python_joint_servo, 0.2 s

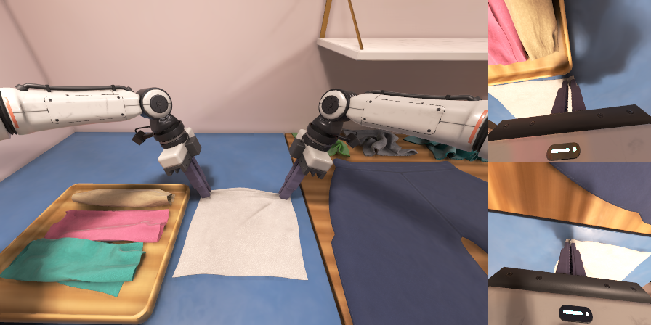R joints 102 17 -109 64 122 -71 -57, 565 -43 17, -4 31 -95, -99 -13 0, 3. L joints 107 40 -113 83 118 -67 -48, 543 174 17, 4 -31 -95, 99 12 0, 8. Torso joints 202. Base. Head 8 36. Camera 156 12 407, 80 11 -59, 14 -99 0
right.servo_j([1.777, 0.301, -1.905, 1.123, 2.135, -1.234, -0.998])
right.gripper.move(0.003)
left.servo_j([1.862, 0.694, -1.977, 1.443, 2.062, -1.171, -0.839])
left.gripper.move(0.008)
torso.move(0.202)
base.move(0.000, 0.000, 0.000)
head.move(0.138, 0.627)

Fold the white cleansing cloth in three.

right.servo_j([1.776, 0.301, -1.905, 1.124, 2.134, -1.232, -0.997])
right.gripper.move(0.004)
left.servo_j([1.861, 0.694, -1.977, 1.444, 2.061, -1.169, -0.840])
left.gripper.move(0.005)
head.move(0.137, 0.627)
